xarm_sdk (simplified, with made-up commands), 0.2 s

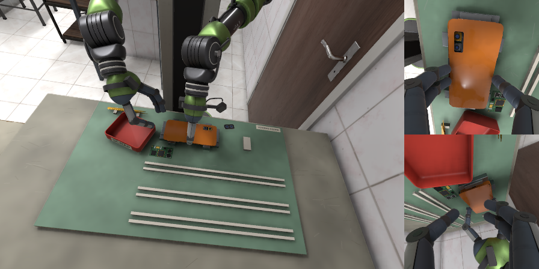R 442 -43 943, 8 63 -78, -96 26 11, 40, tips 0 -29 145, 12 29 147, -12 27 147. L 437 67 891, -2 0 -100, 100 -1 -2, 67, tips 0 43 146, 12 -42 147, -12 -41 147. Base. Camera 797 59 1388, -57 7 -82, -6 99 13
right.set_servo_cartesian([441.9, -43.1, 942.8, 171.8, 38.4, -110.5])
right.set_gripper_position(271)
right.move_thumb(0.0, -29.2, 145.4)
right.move_index(11.5, 28.7, 147.1)
right.move_middle(-11.5, 27.5, 146.8)
left.set_servo_cartesian([437.1, 66.7, 891.3, -178.9, 0.1, 89.1])
left.set_gripper_position(453)
left.move_thumb(0.0, 42.8, 145.6)
left.move_index(11.5, -41.8, 146.7)
left.move_middle(-11.5, -41.2, 146.6)
base.move(0.0, 0.0, 0.0)

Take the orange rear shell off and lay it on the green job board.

right.set_servo_cartesian([441.8, -43.1, 942.7, 171.8, 38.4, -110.6])
right.set_gripper_position(272)
right.move_thumb(0.0, -29.2, 145.9)
right.move_index(11.5, 29.3, 146.6)
right.move_middle(-11.5, 28.4, 146.7)
left.set_servo_cartesian([437.1, 66.7, 889.2, -178.9, 0.1, 89.1])
left.set_gripper_position(459)
left.move_thumb(0.0, 43.0, 146.0)
left.move_index(11.5, -42.0, 146.7)
left.move_middle(-11.5, -41.6, 146.9)
base.move(0.1, -0.2, 0.0)
